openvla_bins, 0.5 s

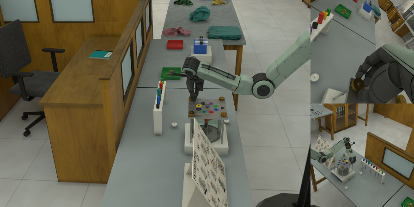R 197 -36 1933, 3 87 49, 33 -48 82, 14, tips 8 39 147, 31 76 150, 7 67 147, -13 52 67. Base. Camera 1151, -3 -87 -49

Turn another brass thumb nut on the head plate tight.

128 128 128 128 128 128 68 133 119 129 128 136 128 128 140 130 128 126 132 128 128 128
